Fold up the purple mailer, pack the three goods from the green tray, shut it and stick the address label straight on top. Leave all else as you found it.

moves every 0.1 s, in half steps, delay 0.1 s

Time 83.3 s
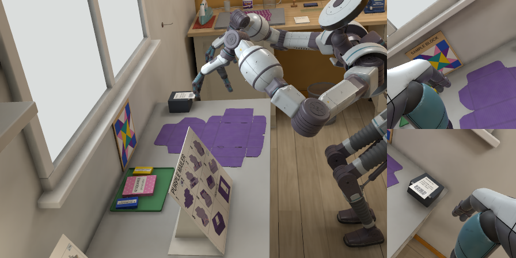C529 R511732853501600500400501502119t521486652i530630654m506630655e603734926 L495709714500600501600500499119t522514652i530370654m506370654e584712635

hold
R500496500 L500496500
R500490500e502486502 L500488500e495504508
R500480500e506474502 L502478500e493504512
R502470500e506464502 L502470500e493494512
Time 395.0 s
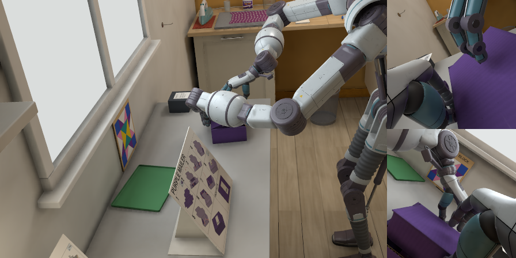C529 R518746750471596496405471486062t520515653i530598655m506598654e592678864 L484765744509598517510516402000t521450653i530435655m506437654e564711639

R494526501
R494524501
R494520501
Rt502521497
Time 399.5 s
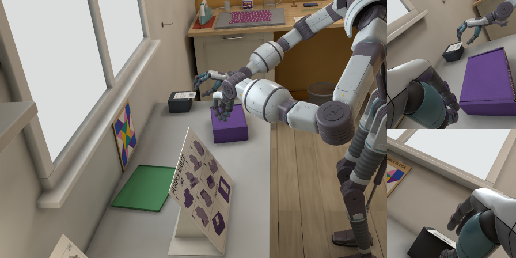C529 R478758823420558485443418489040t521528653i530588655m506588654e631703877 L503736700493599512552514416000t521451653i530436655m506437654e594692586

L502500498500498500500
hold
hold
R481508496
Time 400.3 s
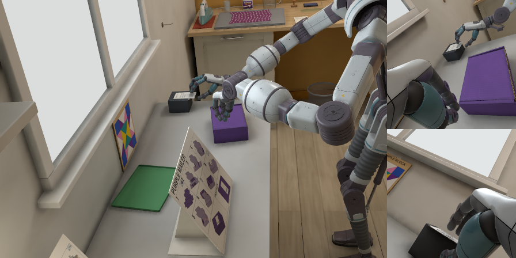C529 R471761822420558485443418489040t521528653i530588655m506588654e626706872 L503736700493599512552514416000t521451653i530436655m506437654e594692586

R475502495
R486502498
hold
hold
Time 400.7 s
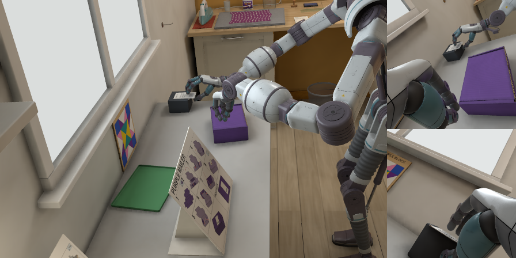C529 R467762821420558485443418489040t521528653i530588655m506588654e622707869 L503736700493599512552514416000t521451653i530436655m506437654e594692586

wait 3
Rt500503500i500496500m500497500
Rt500505500i500494500m500496500
Rm500496500
Rt500504500i500494500m500496500
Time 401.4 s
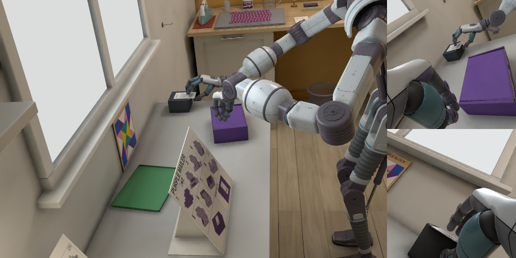C529 R467762821420558485443418489035t522530653i530585655m506586654e622707869 L503736700493599512552514416000t521451653i530436655m506437654e594692586

Rt500504500i500494500m500496500
Ri500494500m500496500
Rt500504500i500494500m500496500
Rt500504500i500494500m500496500
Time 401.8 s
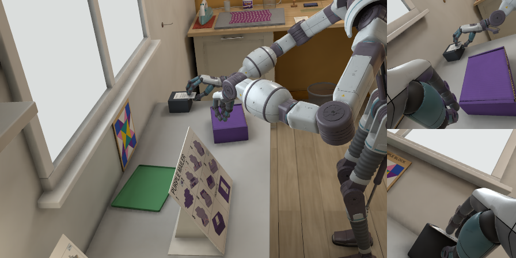C529 R467762821420558485443418489024t522535653i530578655m506581654e622707869 L503736700493599512552514416000t521451653i530436655m506437654e594692586

Rt500504500i500499499m500496500
Rt500504500i500500499m500496500
Rt500504500m500496500
Rt499504500m500501500
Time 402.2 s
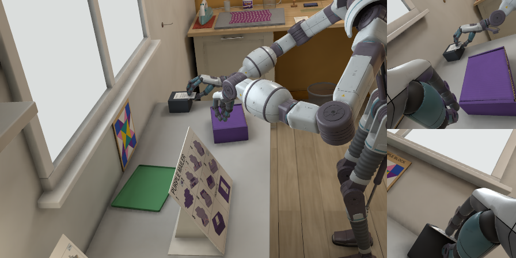C529 R467761821420558485444418489017t522538653i530575655m506577654e622707869 L503736699493599512552514416000t521451653i530436655m506437654e594692586

Rt499504500m500501500
Rt500504500
Rt500504500
Rt500504500
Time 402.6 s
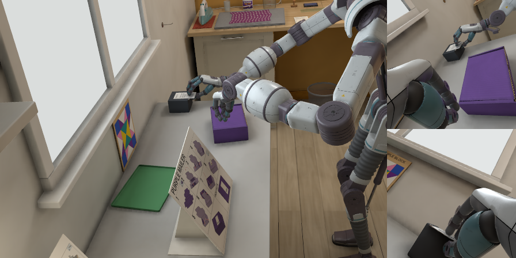C529 R467762821420558485443418489012t521544653i530576654m506577654e622707869 L503736700493599512552514416000t521451653i530436655m506437654e594692586

Rt500504500
Rt500504500
Rt500504500
R498500500t500501499i500499500m500499500
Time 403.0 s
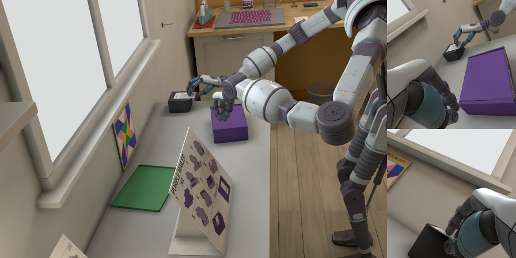C529 R467762821420558485443418489009t521547653i530576654m506577654e622707869 L503736700493599512552514416000t521451653i530436655m506437654e594692586

Rt500504498i500496499m500498499
Rt501506497i500493498m500497499
hold
hold
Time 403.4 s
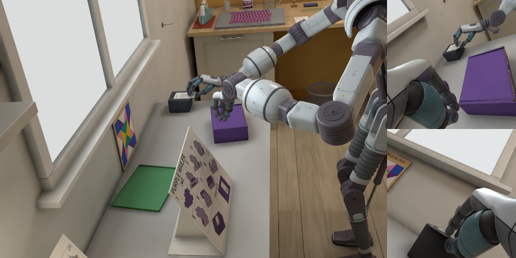C529 R467761821420557485444418489005t522551652i530575654m506576654e622707869 L503736700493599512552514416000t521451653i530436655m506437654e594692586

Rm500498499
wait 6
Rt500504499
hold
hold
hold
hold
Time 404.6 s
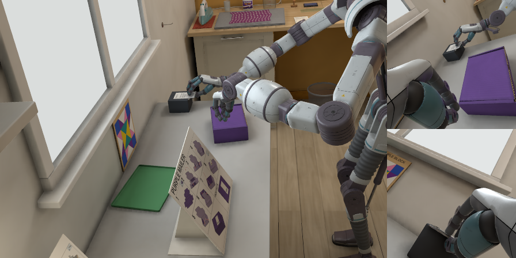C529 R467761821420557485444418489004t522551652i530575654m506576654e622707869 L503736700493599512552514416000t521451653i530436655m506437654e594692586

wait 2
R500494500
R502486500
R502478502
R504470502t501506498
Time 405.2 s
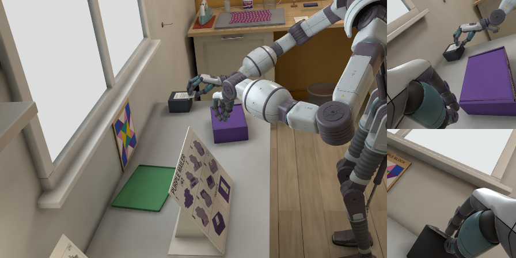C529 R467760821420558485443418489003t522549653i530572653m506574653e622707870 L503736700493599512552514416000t521451653i530436655m506437654e594692586

R502464502t500505498i499500500
R502466502t500503499i500501501m500501501
R504458502i500502501
R506458501t500502500
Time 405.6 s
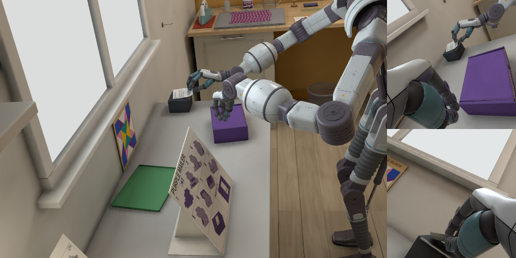C529 R468753821420558485443418489000t522553651i530572654m506574654e624705872 L503736700493599512552514416000t521451653i530436655m506437654e594692586

R506448499t500503499i500499499m500499499e509476521
R506436501i500498499e509470523
R506432501t499496502i500499501m500498501e511468523
R508438501t499493502i500504501m500497501e509470521
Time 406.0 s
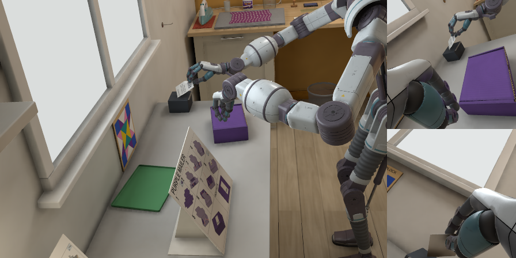C529 R469741821420558485443418489000t522554651i530572653m506574653e626700876 L503736700493599512552514416000t521451653i530436655m506437654e594692586

R506462501e506480513
R502486500m500495500e501494506
Rm500495500
Rm500495500
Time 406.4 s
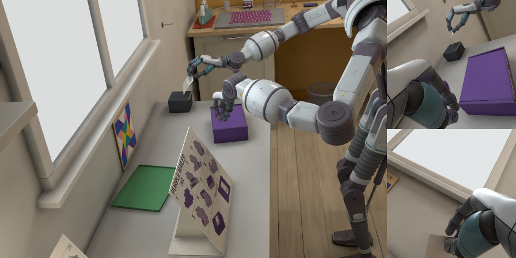C529 R470734821420558485443418489005t521548653i530576654m506570654e628696879 L503736700493599512552514416000t521451653i530436655m506437654e594692586

Rm500500499
Rt501503499i500498499m500501499
R500500500t501507498i500496499m500500499
R500498500t501509498i500495499m500498500
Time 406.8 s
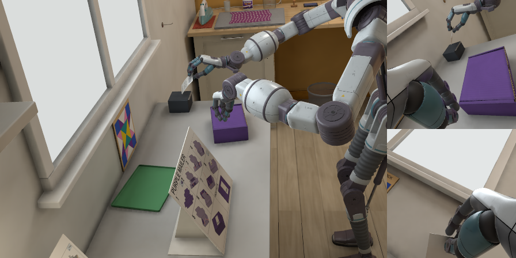C529 R470734821420558485443418489002t521549653i530575654m506568653e628696879 L503736700493599512552514416000t521451653i530436655m506437654e594692586

hold
hold
Rt500502499m500498499
Ri500497499
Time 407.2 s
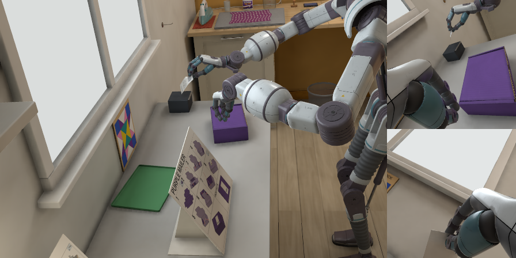C529 R470734821420558485443418489000t522554652i530572654m506567654e628696879 L503736700493599512552514416000t521451653i530436655m506437654e594692586

R512488482496500500500t500502499
R532466452488500501500t500503499
R551464423482500500500e513492508
R563486406482500500500t500504499e512506501
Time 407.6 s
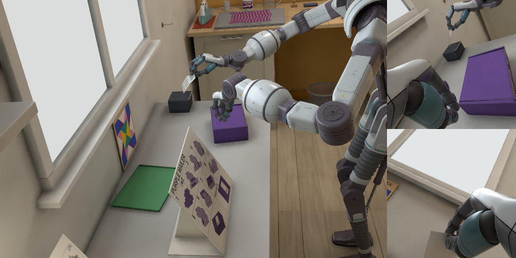C529 R474729815419556482444417494000t522554651i530571653m506566653e629696880 L503736700493599512552514416000t521451653i530436655m506437654e594692586

R566506399482500502500e511524491
R566516397482500502500e510538485
R566510399482500504500e510542479
R568508397482498504500e507546475
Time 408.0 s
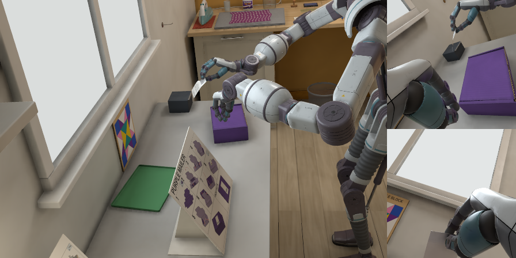C529 R489730793419553475445417505000t522554652i530571653m506566653e631699879 L503736700493599512552514416000t521451653i530436655m506437654e594692586

R568504397483498506500e507550471
R568504397485500506500e504554465
R566500397485500506500e503556459
R566498397485498508500e502560453
